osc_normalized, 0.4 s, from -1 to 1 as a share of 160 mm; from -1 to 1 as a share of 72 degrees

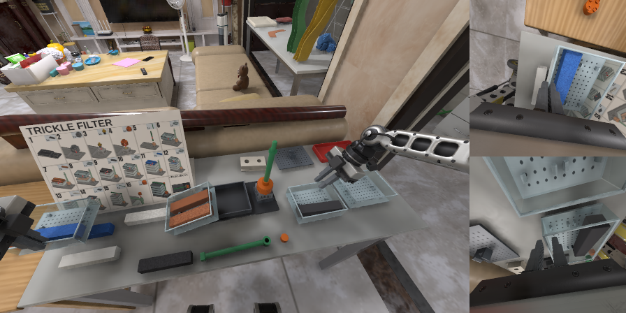R 452 -308 811, -8 46 -88, -99 -16 0, 18. L 255 450 880, 0 0 -100, 99 15 0, 3. Base. Camera 119 -2 1314, 67 -2 -74, -3 -100 0

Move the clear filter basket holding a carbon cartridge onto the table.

[-0.120, 0.074, 0.175, -0.111, -0.012, -0.016, 0.52, 0.000, 0.000, 0.000, 0.000, 0.000, 0.000, 1.00, 0.000, 0.000, 0.000]
